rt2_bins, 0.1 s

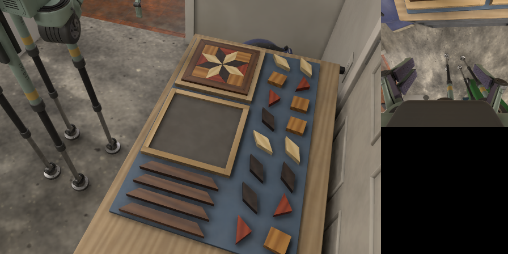R 478 189 220, 0 0 -100, 0 -100 0, 120. Base. Camera 1000 -737 878, -22 57 -79, 93 36 0

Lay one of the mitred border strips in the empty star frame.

0 128 128 128 128 128 128 0 147 132 129
